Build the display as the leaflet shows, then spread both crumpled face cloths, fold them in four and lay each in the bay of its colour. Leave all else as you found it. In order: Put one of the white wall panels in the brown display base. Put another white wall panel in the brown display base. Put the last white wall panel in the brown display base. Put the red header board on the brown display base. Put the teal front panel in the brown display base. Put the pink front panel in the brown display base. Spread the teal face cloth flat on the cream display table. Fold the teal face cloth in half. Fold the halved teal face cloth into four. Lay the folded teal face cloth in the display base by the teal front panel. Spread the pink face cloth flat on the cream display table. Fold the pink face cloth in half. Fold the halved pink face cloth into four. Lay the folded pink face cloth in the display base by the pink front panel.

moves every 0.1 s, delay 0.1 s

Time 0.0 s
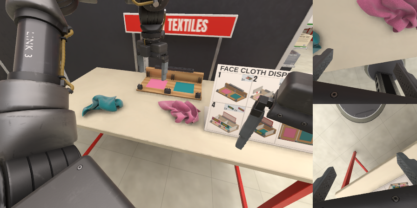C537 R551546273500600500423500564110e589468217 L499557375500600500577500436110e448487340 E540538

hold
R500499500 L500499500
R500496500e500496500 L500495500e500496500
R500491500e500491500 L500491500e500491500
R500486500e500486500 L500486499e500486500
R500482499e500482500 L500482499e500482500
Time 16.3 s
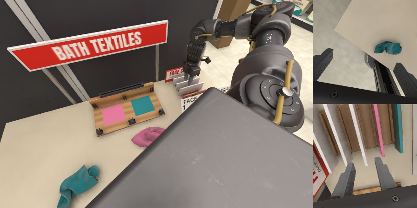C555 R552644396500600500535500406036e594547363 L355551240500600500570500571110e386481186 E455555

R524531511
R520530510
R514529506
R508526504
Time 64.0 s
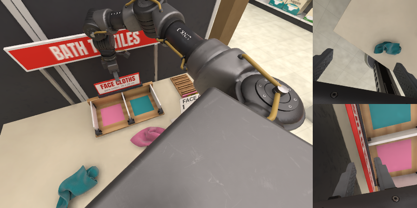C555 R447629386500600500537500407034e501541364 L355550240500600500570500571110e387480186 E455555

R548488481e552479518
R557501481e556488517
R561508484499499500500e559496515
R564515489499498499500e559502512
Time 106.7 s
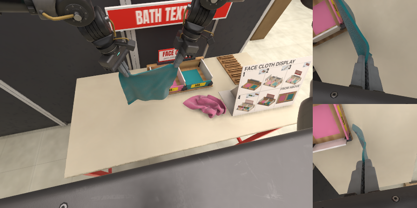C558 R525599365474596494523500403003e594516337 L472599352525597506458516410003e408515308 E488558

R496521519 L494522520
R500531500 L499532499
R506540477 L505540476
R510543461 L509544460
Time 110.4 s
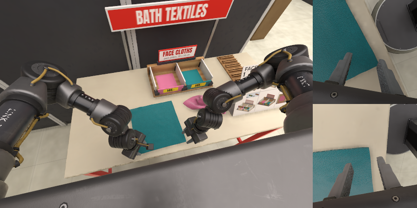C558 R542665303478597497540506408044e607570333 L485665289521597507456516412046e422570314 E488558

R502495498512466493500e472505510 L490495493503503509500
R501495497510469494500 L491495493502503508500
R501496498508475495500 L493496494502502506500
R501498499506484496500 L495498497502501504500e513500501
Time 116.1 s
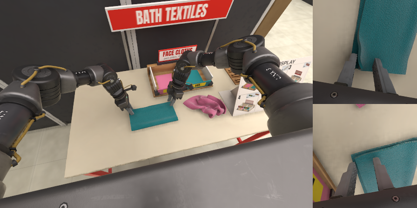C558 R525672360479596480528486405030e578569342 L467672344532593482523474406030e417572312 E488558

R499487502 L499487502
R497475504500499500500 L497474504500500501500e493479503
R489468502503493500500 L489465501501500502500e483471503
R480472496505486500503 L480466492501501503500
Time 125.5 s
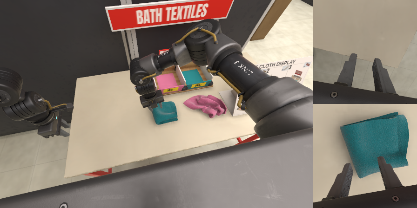C558 R504658342521598505595479524046e539557341 L405637301500600500527500404030e359539274 E488558

hold
hold
hold
R499499499
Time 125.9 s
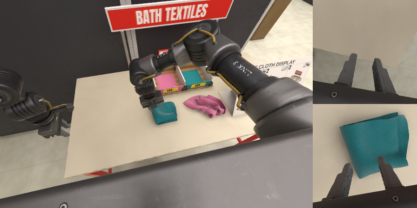C558 R503659342521598505595479524046e539558341 L405637301500600500527500404030e359540273 E488558

hold
hold
R500500500
hold
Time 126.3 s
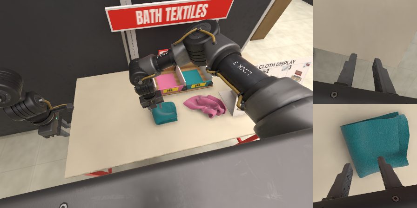C558 R503658342521598505595479524046e538557341 L405637301500600500527500404030e358540273 E488558

hold
R499511499
R498523498501501500500
R498531498
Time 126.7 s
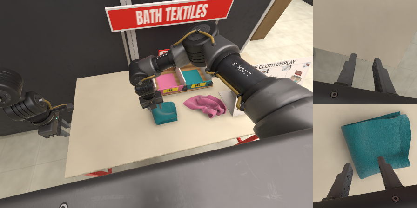C558 R503660342521598505595479524046e538558341 L405637301500600500527500404030e359540274 E488558

R498530499500501501500
R499528499
R501524499
R501514500501500500500
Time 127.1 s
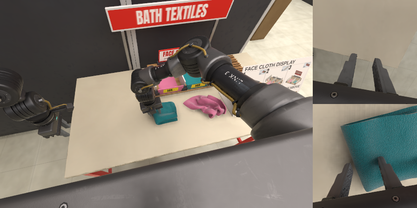C558 R502672341520598505595479523046e536568338 L405637301500600500527500404030e359540273 E488558

R501505501501500499489
R503501501501500496500
R505501501502500493477
R507501501502500491500
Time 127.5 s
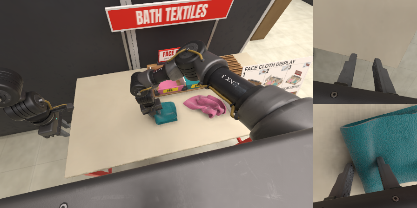C558 R502675342522597505595477523042e534570337 L405637301500600500527500404030e358540274 E488558

R506500501502500491490
R507500501502500491490
R508500502502500491491
R507500502502500493492
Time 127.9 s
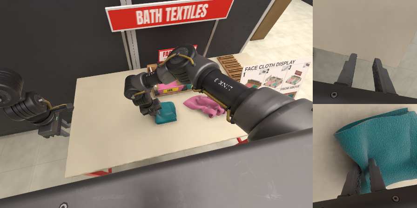C558 R505675342536593509590463522013e527571334 L405637301500600500527500404030e359540274 E488558

R505500501501500497494
R504502501500500499495
R503503501500500500495
hold
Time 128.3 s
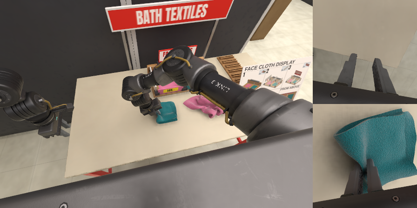C558 R506674342540591510589459521009e524572332 L405637301500600500527500404030e359540274 E488558

L500500501
hold
hold
R506490502
R511475504500500501500e513473514
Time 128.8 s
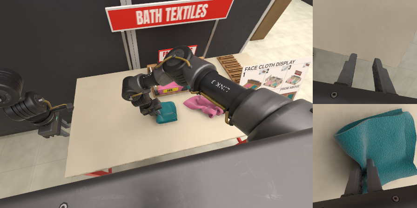C558 R506674342540591510589459521009e524572332 L405637301500600500527500404030e359540274 E488558

R517460507499498502500e521455520
R523451508499495502500e522441519
R529449513498487502500e531441518
R533452518498479502500e543446516
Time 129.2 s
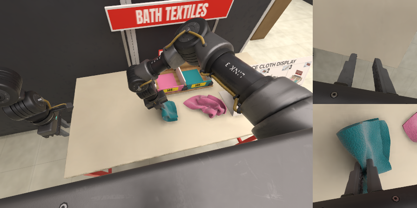C558 R512660344536592511589462525008e532555338 L405637300500600500527500404030e358539273 E488558

R536457524498473503500
R537461527498469503500
R538463528499467502500
R537464528501467501500
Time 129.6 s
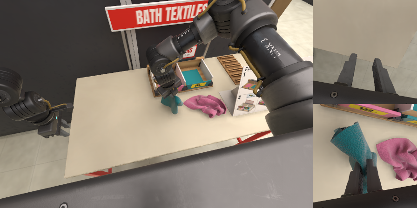C558 R528640355525594521573467559008e551536344 L405637301500600500527500404030e358539273 E488558

R536464528502467500500e568476496
R536466530503467499500e573485492
R536472539505468499500e574496488
R534481548506470499500e572509485
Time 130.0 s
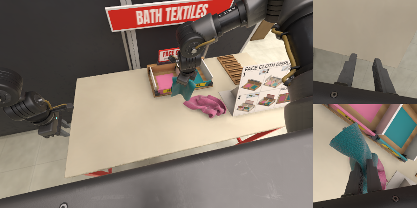C558 R543626367513593534540464584008e578525343 L405637301500600500527500404030e359540274 E488558

R529492554507475499500
R525500558509478499500
R521505559509481499500
R520506560510482499500
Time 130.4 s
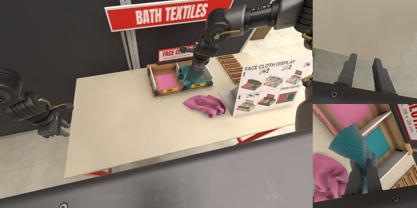C558 R552623386502590543514457589008e600529337 L404637301500600500527500404030e358540273 E488558

R520507560510483499500e517523495
R520507559511483499500e511524498
R518508555510485499500e504524500
R514510549510488499500e496521503
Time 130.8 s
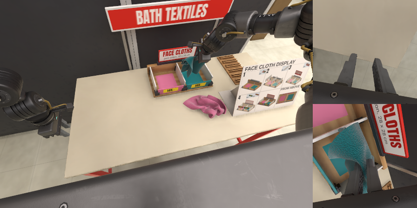C558 R562626413490583555491444583008e607538336 L405637301500600500527500404030e358540273 E488558

R506518540510492500500
R499525531510495500500
R495531520508497501500
R495532512506499501500
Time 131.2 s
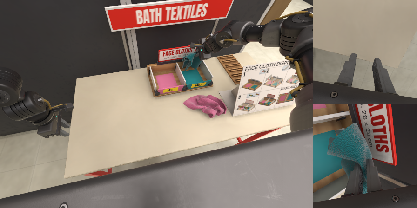C558 R566634428485576563483435574008e604547337 L405637301500600500527500404030e359539273 E488558

R497531502
R499530493500499500500
R501529483497499499500
R503530477496500499500
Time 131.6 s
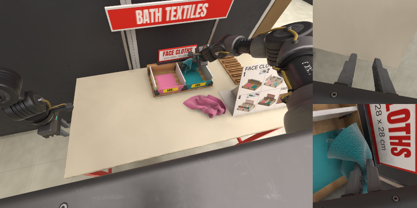C558 R565646428484575565483433573008e601557338 L405637301500600500527500404030e358539273 E488558

R505532472494500498500
R506531472491499498500
R506529473489499497500
R506527475488500497500
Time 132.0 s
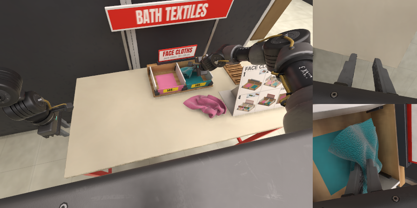C558 R567658418486581557481441579008e603561337 L405637301500600500527500404030e358539273 E488558

R505524477489500497500
R504519480490500498500
R503510488493500499500
R501504494
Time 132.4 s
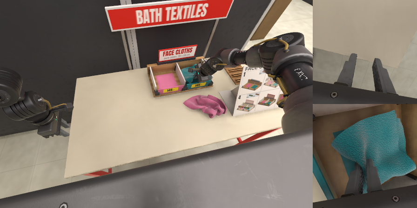C558 R569667410489588547479452585008e601564337 L405637301500600500527500404030e359539273 E488558

hold
R500501499499500499500
R500500500
hold
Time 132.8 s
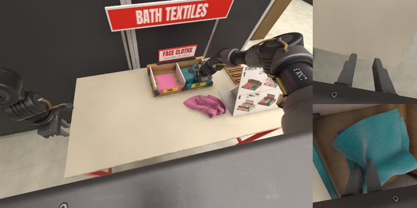C558 R570668409489589544479454586008e601564337 L405637301500600500527500404030e358539273 E488558

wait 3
R501501500
hold
R501501500
hold
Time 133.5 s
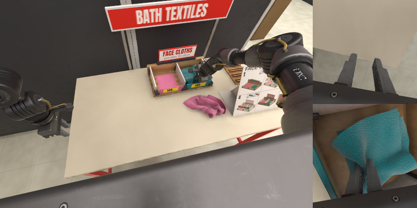C558 R570668409489589544479454587008e601564337 L405637301500600500527500404030e358539273 E488558

hold
hold
R500500499500500500526
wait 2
R500500501
hold
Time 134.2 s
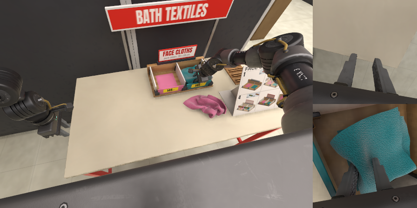C558 R570668408489589545479454586034e601564337 L405637301500600500527500404030e358539273 E488558

hold
R500492499
R501479497
R502465495
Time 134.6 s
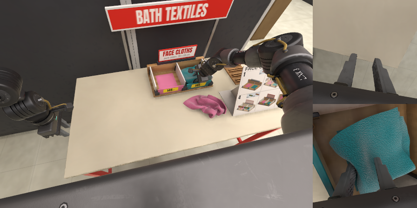C558 R570667408489589544479454587034e601564337 L405637301500600500527500404030e358539273 E488558

R502455491
R504454483
R507462472
R507475461498503501500
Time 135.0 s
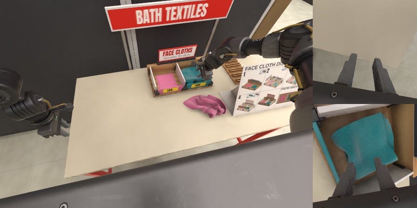C558 R571651405489589545479454586034e610552335 L405637301500600500527500404030e358539273 E488558

R505486456496509503500
R499496461493516505503
R491505471491524507500
R484510479489529508504
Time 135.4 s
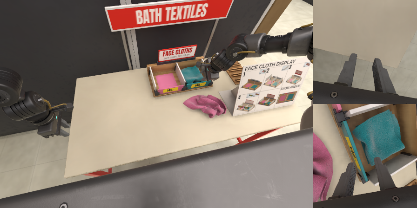C558 R572644389491590542491457590034e620546329 L405637301500600500527500404030e358539274 E488558

R482512483489531507500
R483511484490531506500
R484511483491532505500
R485510483492532504503
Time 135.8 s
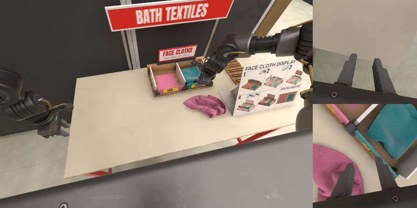C558 R566648381497595531533472590038e614549333 L405637301500600500527500404030e359539273 E488558

R484510483492532504500
R483509484492532503500
R483510483492532502500
R484509484494532501503e473509510
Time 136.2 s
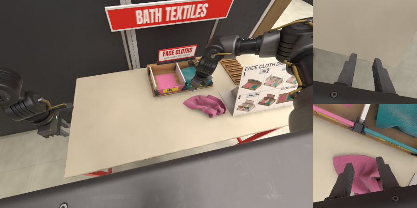C558 R560652374503598520571484569041e605553337 L405637301500600500527500404030e358539273 E488558

R484510483494532500500
R484509484495532499500
R484510483495532498500
R486508485496529497500e475509506
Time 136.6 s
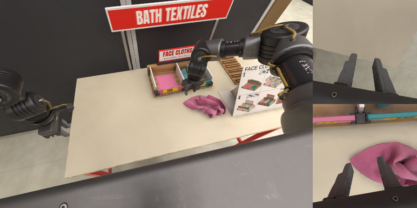C558 R553656368509599509594489532044e595558340 L405637301500600500527500404030e358540274 E488558

R489507488497523497500e477501506
R493504493498514498503e485497504
Re493498502
hold
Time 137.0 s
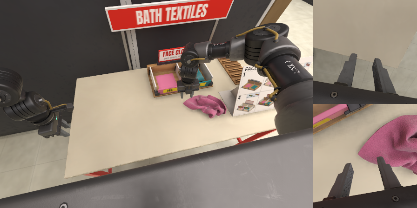C558 R549659363514599501599486502044e586559342 L405637301500600500527500404030e359540273 E488558

R501500499500500500500
hold
R500500500
hold
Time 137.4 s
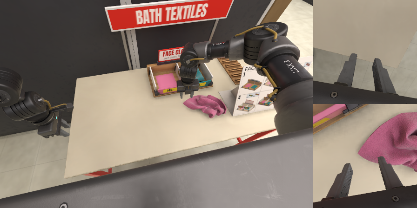C558 R548659363514599500599486499047e586559343 L405637301500600500527500404030e358539273 E488558

hold
hold
R501511499
R502523499
R504532498
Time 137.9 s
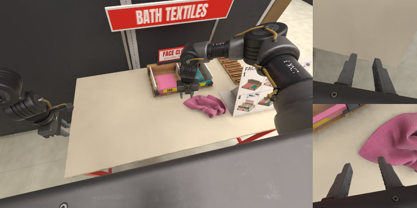C558 R548659363514599500599486499047e586560342 L405637301500600500527500404030e358539273 E488558

R504531500500501501500
R504529499
R504524499
R502514500
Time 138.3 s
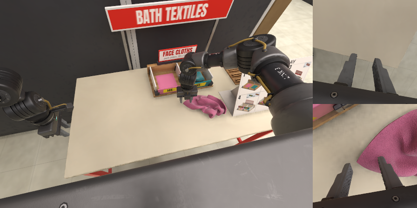C558 R550673362514599500599486499047e584568341 L405637301500600500527500404030e358539273 E488558

R500505500
R500502500500500500460
R500502500500500500460
R500502500500500500460
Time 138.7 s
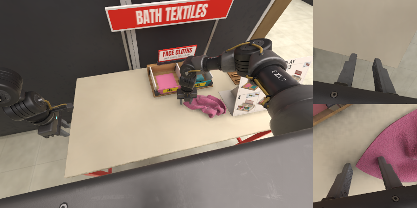C558 R550676363513599500599487499044e584570341 L405637301500600500527500404030e358540274 E488558

R501501500500500500490
R500500500500500500492
R500501500500500500493
R500501500500500500490
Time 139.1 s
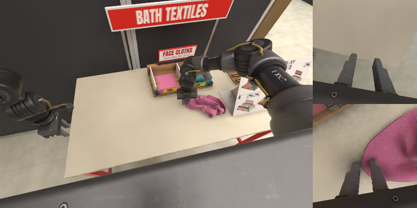C558 R550676362513599500599487499020e584571341 L405637301500600500527500404030e358540274 E488558

R500500500500500500493
R499501500500500500495
hold
hold
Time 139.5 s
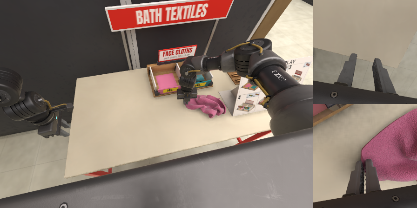C558 R550676362514599500599486499005e584571341 L405637301500600500527500404030e358539274 E488558

hold
hold
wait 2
R495487498500500502500 L510500504504499494503
R491472497500500503500 L522499508508497487504
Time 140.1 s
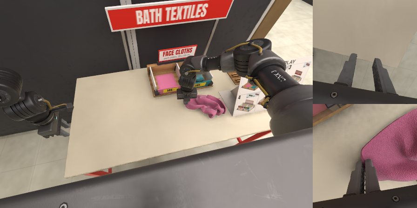C558 R550676362514599500599486499004e584571341 L405637301500600500527500404030e358540274 E488558

R486453495500500504500e509469505 L532498511511495480500
R482442493500500504500 L537497512513494476500
R479434492500500505500e509456504 L540496514515494473500
R478434492499501505500e504452503 L541496514515494472505
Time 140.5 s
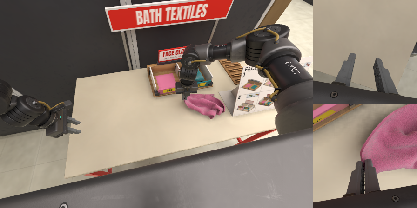C558 R544657360508600501600492499004e588560342 L418637305527595516535506406034e353545264 E488558

R476437491499501505500e495446503 L541494515514494471500
R471440490499502504500e488446501 L541493515513494471500
R466445488499503503500e480447500 L539493515513495471500
R463450485499504502500e476458499 L539494513512495471505
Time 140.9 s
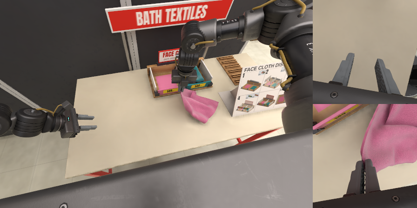C558 R534632356502600501600498497004e587540343 L435635311558573535545508411039e349555253 E488558

R459452486500505502500e470460498 L537490514513496471500
R456458484500506501500e464462497 L537492512512496471500
R454463483499506501500e460467495 L531494510510497475500
R453464483499507500500 L524494508508498480500
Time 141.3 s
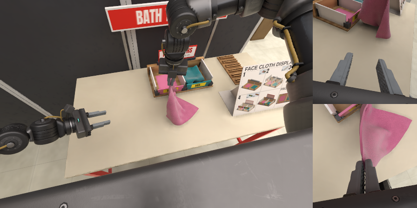C558 R517614350500600501599500490004e575523342 L450632316578540548551503414044e351570250 E488558

R454465484500507500500e459473491 L513496505505499488500
R456463484500506500500e460467486
R463462486500505500500e467467484
R471461488500505500500
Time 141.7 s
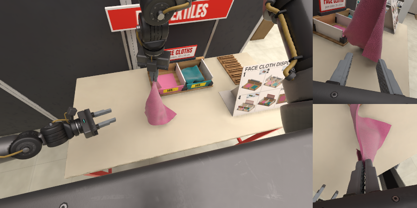C558 R499599343500600500598500482004e559511338 L454630318582526551552500415044e354578251 E488558

R480460492e485472484
R488460496500502500500e490468481
R494464498e496470482
R497470499e499478486
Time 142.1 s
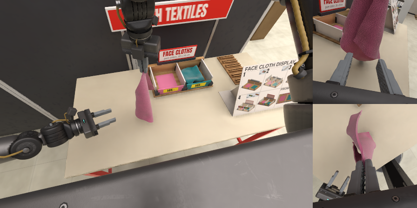C558 R491583341500600501597500478003e551499331 L454630318582526551553500415044e354578251 E488558

R499482499e501489492
Re501496497
hold
hold
